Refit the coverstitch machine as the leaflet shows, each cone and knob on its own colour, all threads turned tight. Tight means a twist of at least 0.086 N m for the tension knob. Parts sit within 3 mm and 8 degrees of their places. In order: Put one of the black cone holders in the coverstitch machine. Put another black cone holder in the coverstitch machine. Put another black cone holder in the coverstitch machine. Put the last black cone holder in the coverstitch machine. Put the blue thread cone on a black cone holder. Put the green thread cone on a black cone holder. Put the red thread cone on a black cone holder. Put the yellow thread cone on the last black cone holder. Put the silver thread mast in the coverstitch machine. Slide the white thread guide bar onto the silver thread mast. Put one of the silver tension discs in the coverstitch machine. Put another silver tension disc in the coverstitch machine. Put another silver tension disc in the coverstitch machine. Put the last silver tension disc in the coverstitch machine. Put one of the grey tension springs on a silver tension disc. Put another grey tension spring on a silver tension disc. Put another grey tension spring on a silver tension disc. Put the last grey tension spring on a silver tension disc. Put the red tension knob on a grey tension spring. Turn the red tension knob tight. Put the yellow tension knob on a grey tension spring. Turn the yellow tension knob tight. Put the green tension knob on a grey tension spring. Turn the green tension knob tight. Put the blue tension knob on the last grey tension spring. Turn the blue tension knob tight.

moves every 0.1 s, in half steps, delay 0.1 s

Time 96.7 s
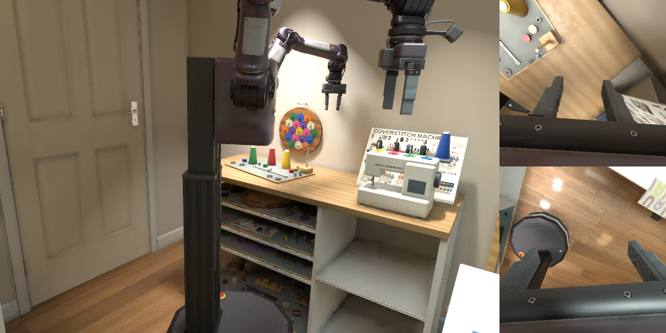C515 R584513440500600500500500400110e509446448 L589536698500600500599500514047e524457657

B498494572
B498494568
B498495563
B499495558
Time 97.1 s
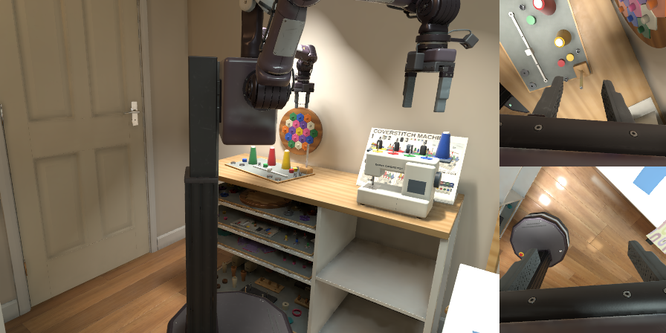C515 R602513459500600500519500402110e529446453 L558536713500600500594500533047e499457661

B499495553
B499496547
B499497541
B499497534
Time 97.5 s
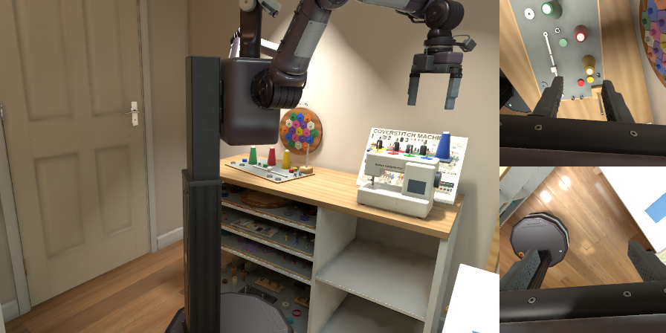C515 R614513476500600500534500406110e542446459 L531536721500600500588500547047e482457660

B499498527
B499499519
B500499511
hold
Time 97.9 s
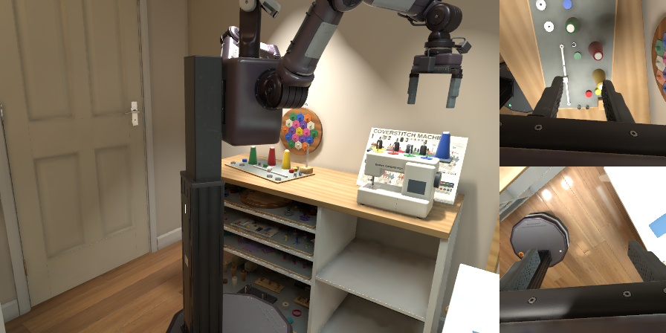C515 R619513486500600500542500409110e547446462 L516536723500600500584500554047e474457659

hold
hold
hold
hold
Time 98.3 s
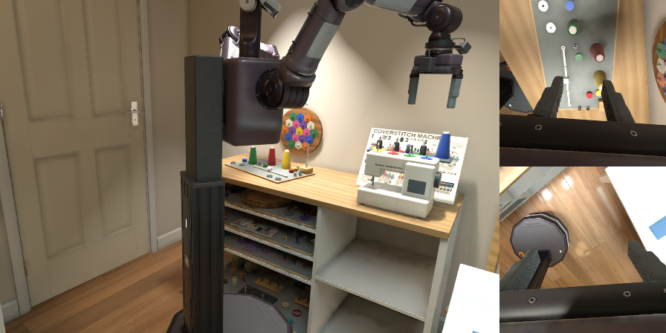C515 R620513486500600500542500409110e548446462 L517536723500600500584500554047e474457659

L494520499
L490544501
L483570504500502500500
L479592507
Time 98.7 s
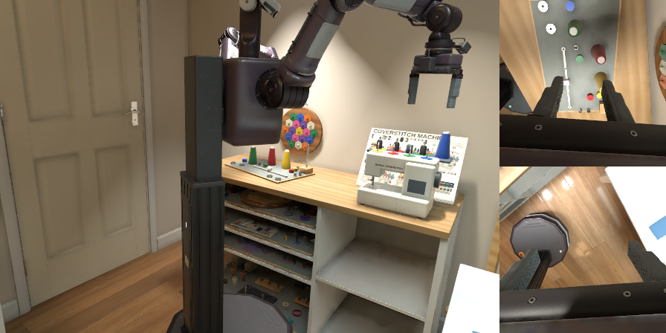C515 R619513486500600500542500409110e548446462 L516542724499600500584500554047e471461662

L475602509500502498500
L475604507
L473602507500502500500
L473600507
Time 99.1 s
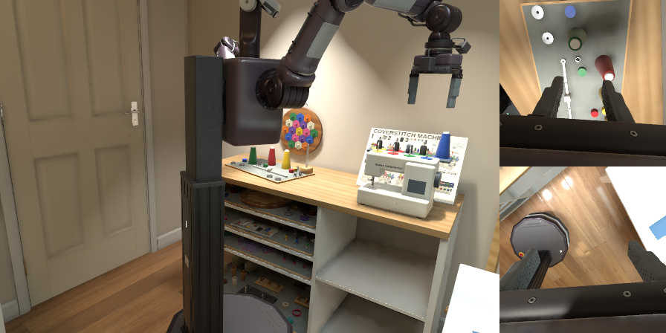C515 R619513486500600500542500409110e548446462 L510568726500600500585500552047e467472668

L475590505
L479574505
L483550504
L490530501
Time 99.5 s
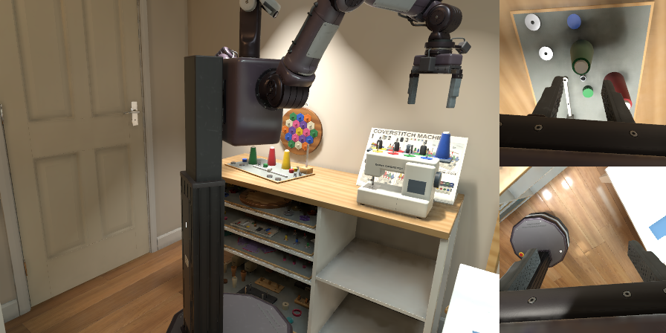C515 R619513486500600500542500409110e548446462 L505586728499600499585501552047e466481671

L496512500
L496502498
hold
hold
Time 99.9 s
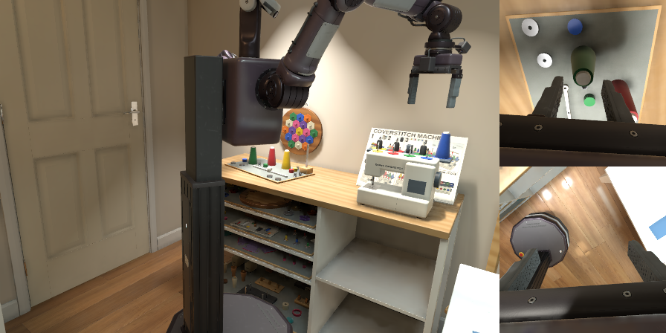C515 R619513486500600500542500409110e548446462 L505588728500600500585500552047e466482672

hold
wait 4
L498512498
L499528496
L499536496
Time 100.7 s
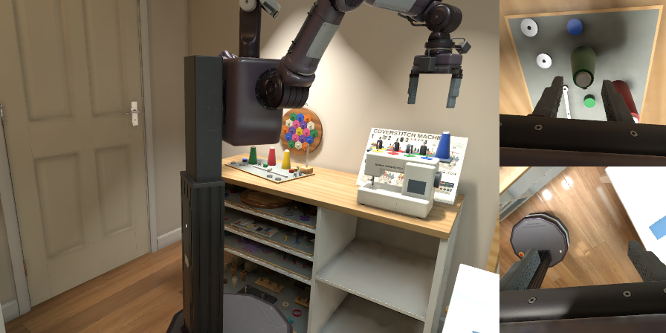C515 R619513486500600500542500409110e548446462 L505592728500600500585500552047e467483673

L500534498500502498500
L500530498
L500524496
L498516498
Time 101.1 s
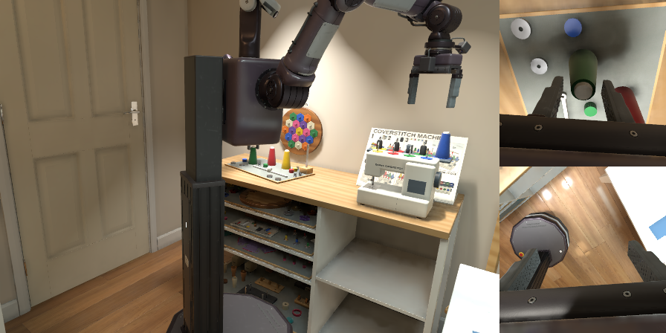C515 R619513486500600500542500409110e548446462 L505598728500600500586500551047e468487674

L498508498
L498504498
hold
hold
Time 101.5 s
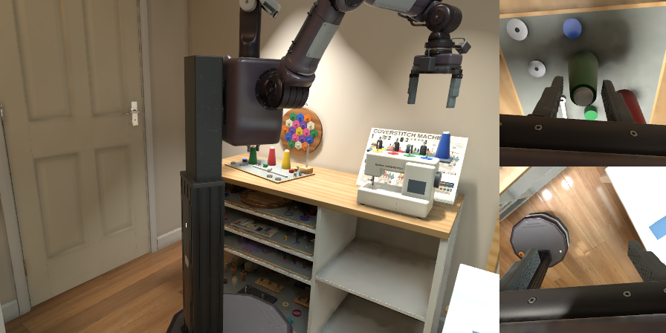C515 R619513486500600500542500409110e548446462 L505600728500600500586500551047e469488674

hold
L499496496500500500497
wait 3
L498498498500500500497
hold
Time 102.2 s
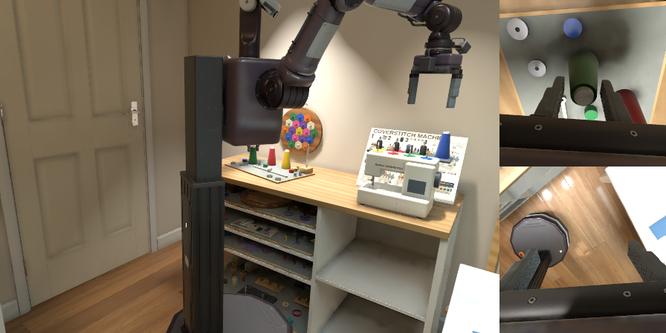C515 R619513486500600500542500409110e548446462 L505600728500600500586500551042e469488674

L500498498500500500497
hold
L498496498502500500497
hold
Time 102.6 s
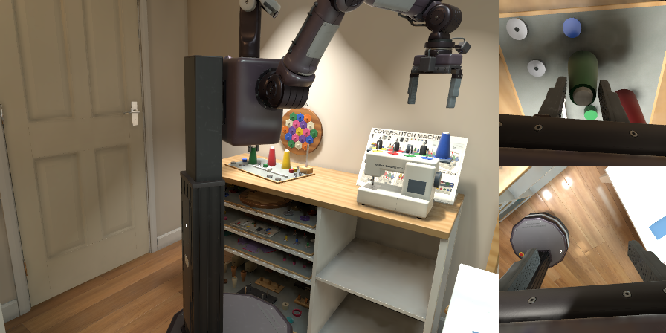C515 R619513486500600500542500409110e548446462 L505600728500600500586500551036e469488674

L498498498500500500497
L498498498
L498498498500500500497
hold
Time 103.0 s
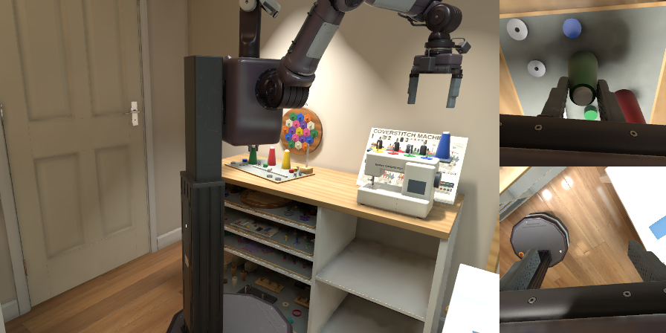C515 R619513486500600500542500409110e548446462 L505600728500600500586500551034e469488674

L498488498500500500497
L498470498
L500444498
L500418498
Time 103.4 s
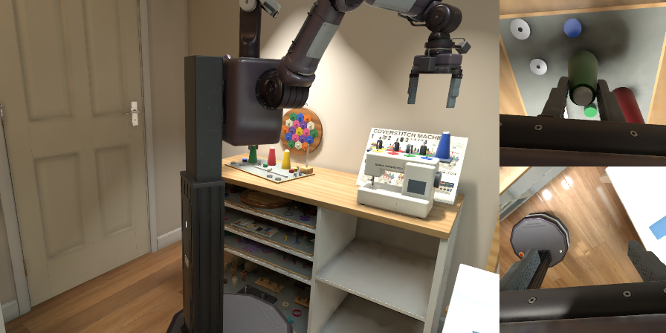C515 R619513486500600500542500409110e548446462 L505592728500600500586500551034e467485673

L500402498500498500500
L500396500
L500396500500498500500
L500396502
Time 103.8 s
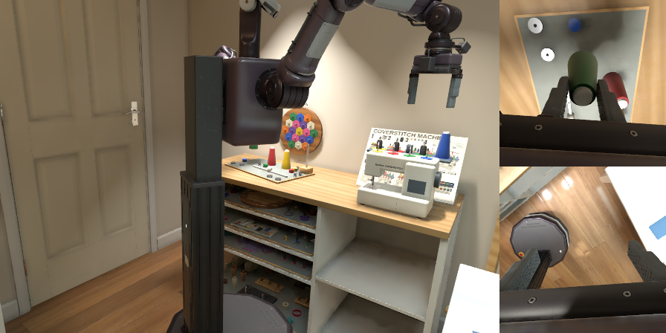C515 R619513486500600500542500409110e548446462 L505572728501600500585500553034e465474669

L500396504500498500500
L501396504500496500500
L503398504
L503398504500496502500
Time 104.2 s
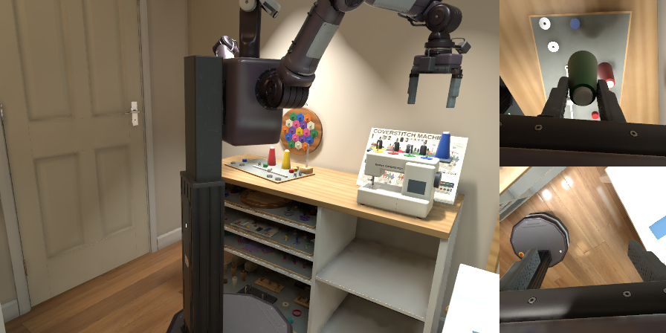C515 R619513486500600500542500409110e548446462 L506546730500600500584500555034e468464664

L502406502
L502420502500498500500
L500438502
L498458502
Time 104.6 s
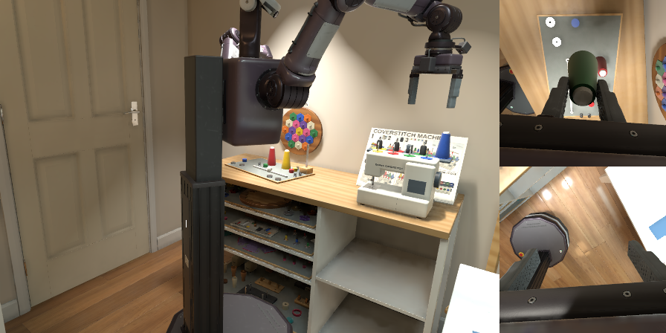C515 R619513486500600500542500409110e547446462 L507531731500600500583500556034e476458659

L498476500
hold
hold
hold
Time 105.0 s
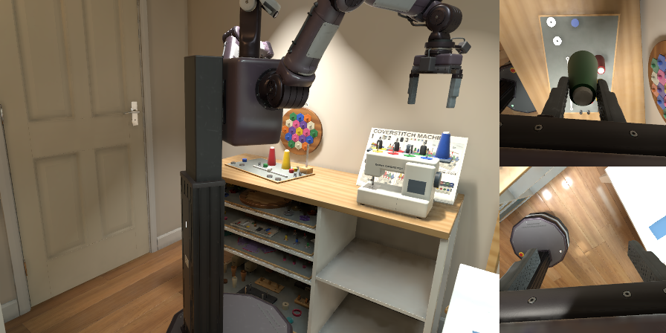C515 R619513486500600500542500409110e547446462 L507529731500600500583500556034e478457658

hold
hold
B500500496
B500500488
B500500479
